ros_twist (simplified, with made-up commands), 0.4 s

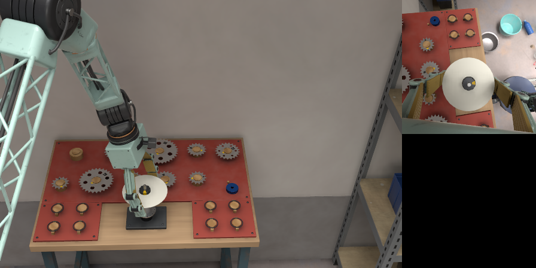R 625 -345 109, -8 -24 -97, -97 26 1, 137. Base. Camera -513 -428 1343, 76 -5 -65, -4 -100 3

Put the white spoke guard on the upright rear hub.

twist: {linear: {x: -0.001, y: 0.001, z: -0.038}, angular: {x: 0.00, y: 0.00, z: 0.00}}
gripper: {position: 0.134}
cmd_vel: {linear: {x: 0.000, y: 0.000}, angular: {z: 0.000}}
